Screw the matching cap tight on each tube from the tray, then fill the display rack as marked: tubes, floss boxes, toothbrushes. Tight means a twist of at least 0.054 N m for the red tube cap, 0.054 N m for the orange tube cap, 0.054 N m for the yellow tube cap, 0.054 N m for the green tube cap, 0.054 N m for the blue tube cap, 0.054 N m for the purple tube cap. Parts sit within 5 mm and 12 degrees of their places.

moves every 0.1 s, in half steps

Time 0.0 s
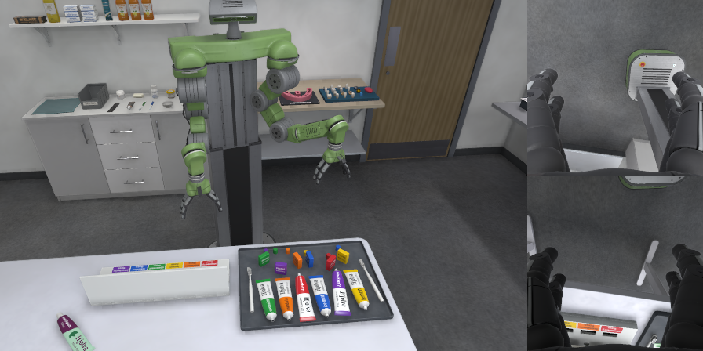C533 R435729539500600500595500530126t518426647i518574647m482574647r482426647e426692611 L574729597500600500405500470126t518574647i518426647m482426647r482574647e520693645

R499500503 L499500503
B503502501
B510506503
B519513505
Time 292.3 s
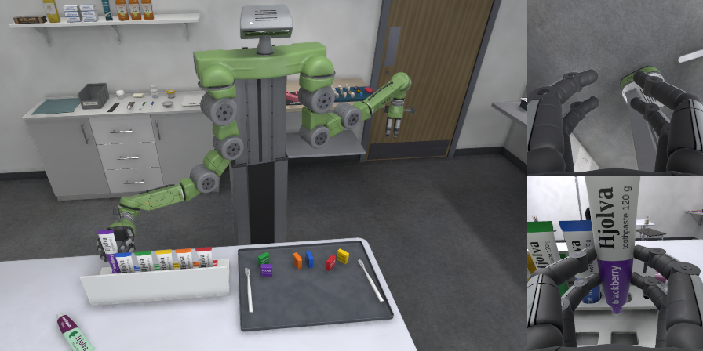C533 R376715463509500400400500491036t519474646i518526646m482525646r482476646e436708566 L654704656500600500474500403040t518528647i518472647m482472646r482528647e589665622

R487518414
R492512450
R496502484500502500500
R501500502
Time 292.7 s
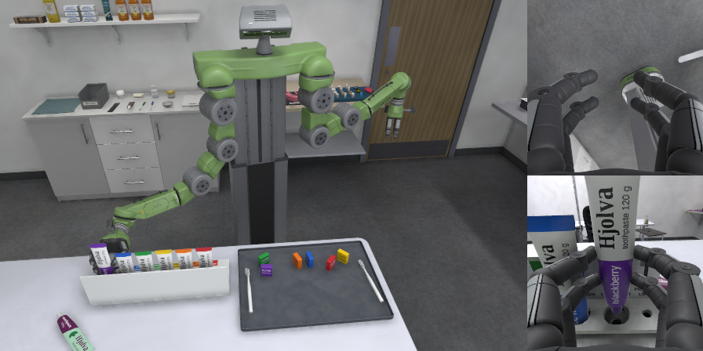C533 R374717453508500400400500492036t519474646i518526646m482525646r482476646e431707560 L653703655500600500474500403040t518528647i518472647m482472646r482528647e589665622

hold
hold
hold
R498500501
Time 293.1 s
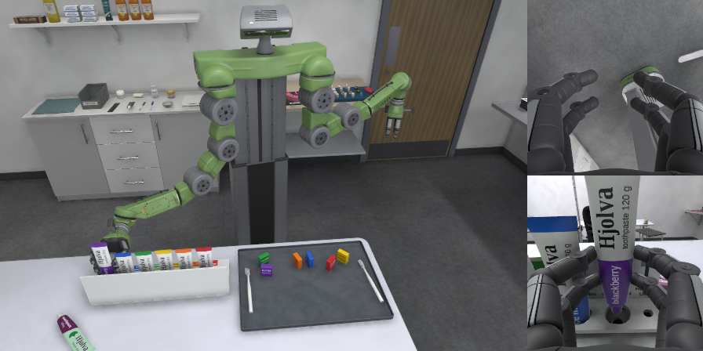C533 R374717454508500400400500492036t519474646i518526646m482525646r482476646e432707560 L654704656500600500474500403040t518528647i518472647m482472646r482528647e589665622

R496500502
hold
hold
hold
R500516500501498497500
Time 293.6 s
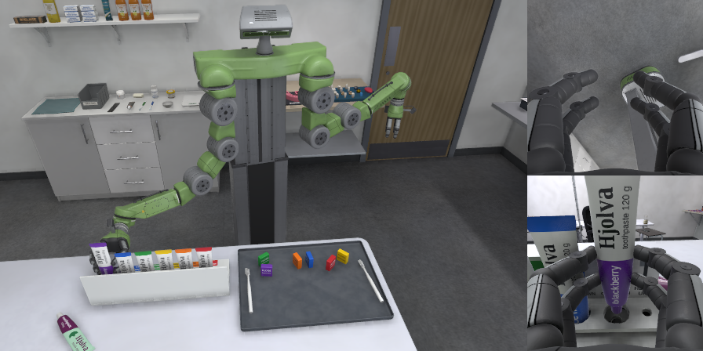C533 R374717454508500400400500492036t519474646i518526646m482525646r482476646e431707560 L654703656500600500474500403040t518528647i518472647m482472646r482528647e589665622

R500534500
R498542501502498499500
R498538501
R498528501
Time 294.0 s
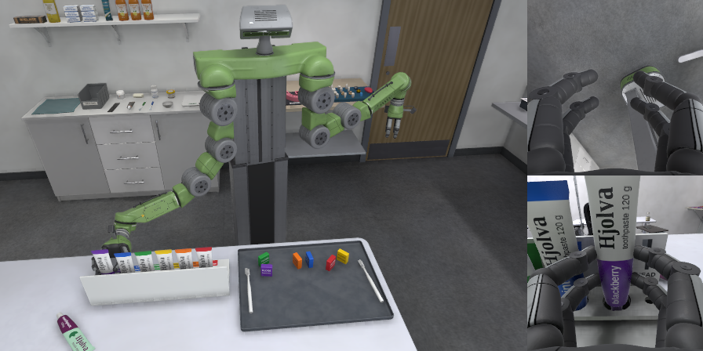C533 R374725454510501400400501490036t519474646i518526646m482525646r482476646e430707559 L654703655500600500474500403040t518528647i518472647m482472646r482528647e589665622

R501520502
R500512500
R500510500
hold
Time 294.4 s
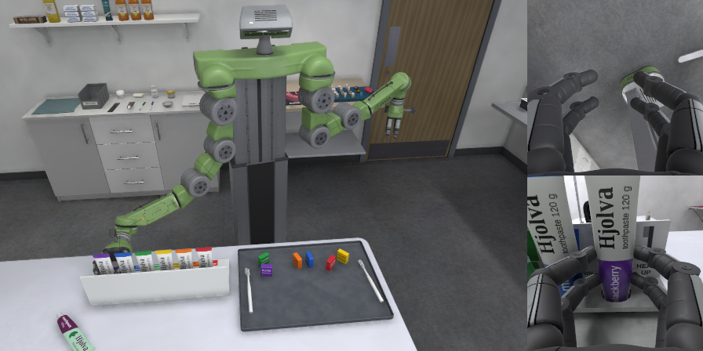C533 R374728454510501400400501490036t519474646i518526646m482525646r482476646e429708558 L654703656500600500474500403040t518528647i518472647m482472646r482528647e589665622

hold
hold
R499500503500498500500t500506499i500490498m500492498r500509498
Rt500499500i500499500m500499500r500501500
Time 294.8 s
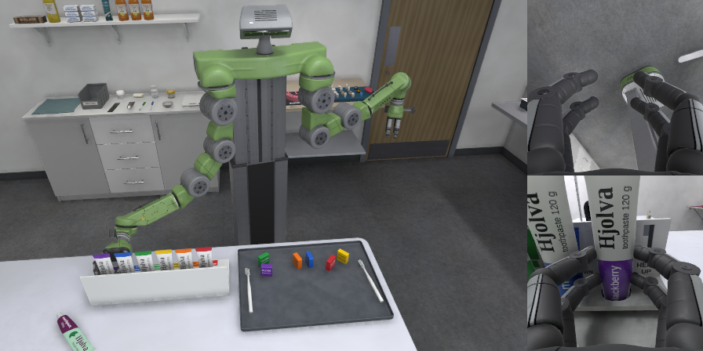C533 R374729454510501401401501490037t519474646i518527646m482525646r482476646e429708558 L654703656500600500474500403040t518528647i518472647m482472646r482528647e589665622

Ri500501500m500501500r500499500
R500500500t500499500i500502500m500502500r500499500
Rt500499500i500502500m500502500r500498500
Rt500498500i500502500m500502500r500498500
Rt500497500i500502500m500502500r500498500
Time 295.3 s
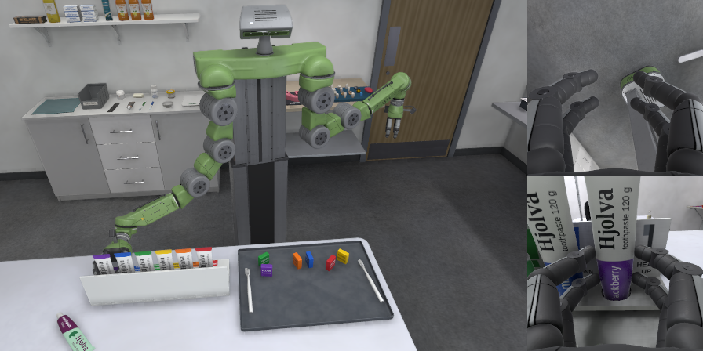C533 R374729454511501401401501489043t519471647i518530647m482528646r482473646e428708558 L654703656500600500474500403040t518528647i518472647m482472646r482528647e589665622

Rt500498500i500501500m500502500r500497500
R500500500500502500500m500502500r500497500
Rm500502500
hold
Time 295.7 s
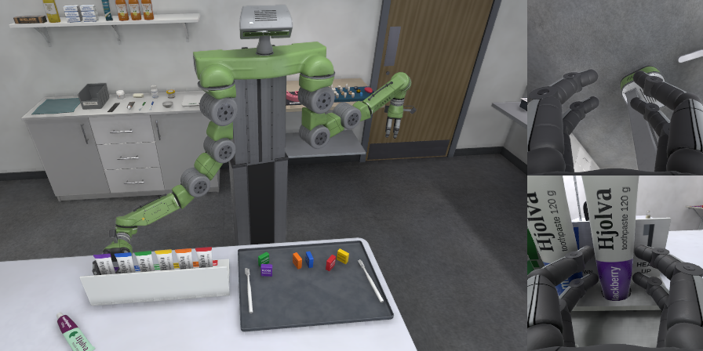C533 R374729454510501400400501490045t519469647i518530647m482530646r482470646e429708558 L654703656500600500474500403040t518528647i518472647m482472646r482528647e589665622

Rr500499500
hold
R500498504
R496498527
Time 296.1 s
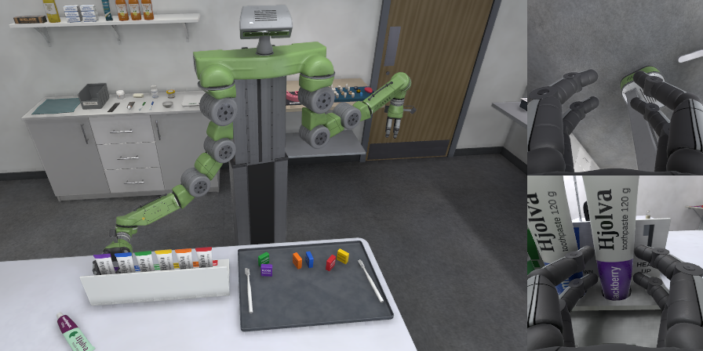C533 R374729455510501400400501490045t519469647i518530647m482531646r482470646e429708559 L654703655500600500474500403040t518528647i518472647m482472646r482528647e589665622

R496500554499500503500i500501500
R525496566507496526500
R561492566515492555500t500498500i500502500m500502500r500498500
R589488551520484575500t500497500i500503500m500503500r500497500
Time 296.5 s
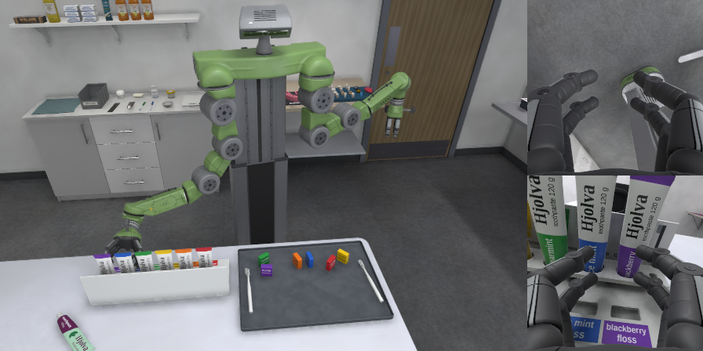C533 R382728468511511401404476486047t519469647i518531647m482531646r482469646e438710567 L653703656500600500474500403040t518528647i518472647m482472646r482528647e589665622

R604488536523474585500
R606488522522464590500
R599490514519456589500
R590492510516448584500
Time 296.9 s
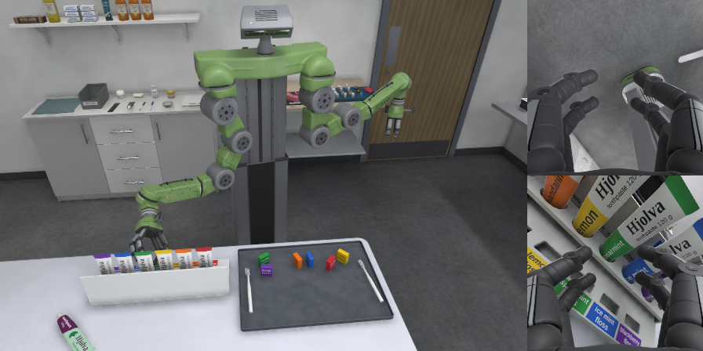C533 R404726473521537410444429458051t519467647i518533647m482533646r482467646e452711574 L654704656500600500474500403040t518528647i518472647m482472646r482528647e589665622

R586494510515444582500
R583492509512438579500
R583492509511434578500
R582492507510430576500
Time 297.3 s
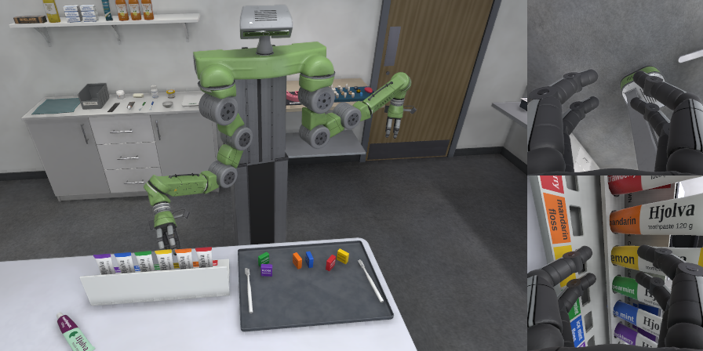C533 R422725476529560426514420441051t519467647i518533647m482533646r482467646e455709576 L654704656500600500474500403040t518528647i518472647m482472646r482528647e589665622

R582494507508428572500
R582494507507424571500
R583494509507424566500
R583494509510422563500
